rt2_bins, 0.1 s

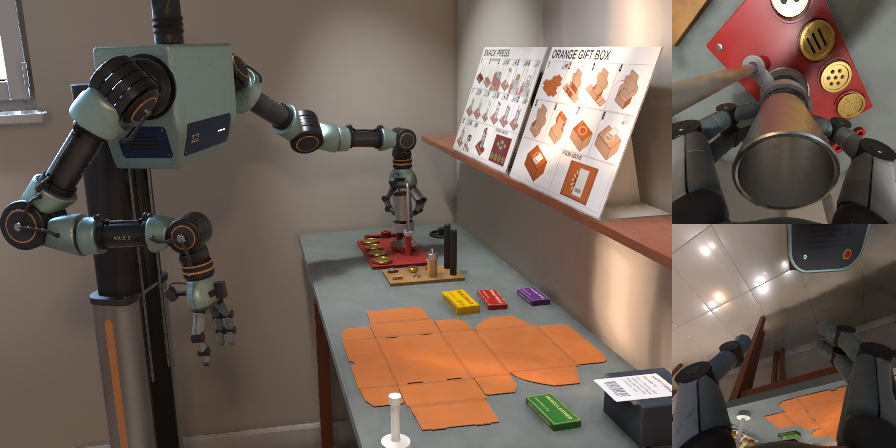R 216 -249 81, 14 0 -99, 0 100 0, 74, tips 0 -46 145, 12 45 147, -12 45 147. L 448 671 125, 1 -1 -100, -95 33 -1, 47, tips 0 33 133, 12 -31 134, -12 -31 132. Base. Camera 765 -1404 645, -24 94 -25, 97 24 -4

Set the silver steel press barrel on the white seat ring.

0 128 128 128 128 128 128 105 128 128 128 128 128 128 128 128 128 128 128 126 127 130 128 190 128 128 128 128 128 128 128 128 128 128 128 128
